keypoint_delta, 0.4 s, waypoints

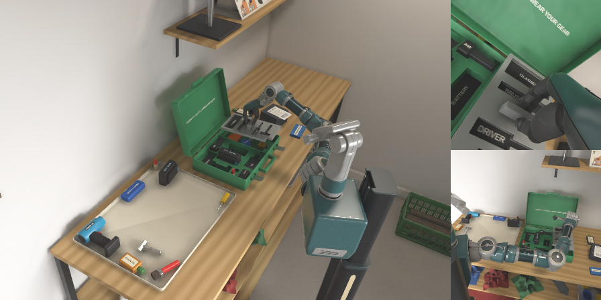R 206 1137 1653, 7 100 -5, -87 9 48, 8, tips 15 34 124, 23 56 125, 7 57 125, -10 42 56, -22 42 51. Base. Camera 1284, 4 62 78, 100 -7 0

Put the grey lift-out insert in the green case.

R499511500494501505508499498t502520493i499491496m498492495r500500500l501500500 B500500500
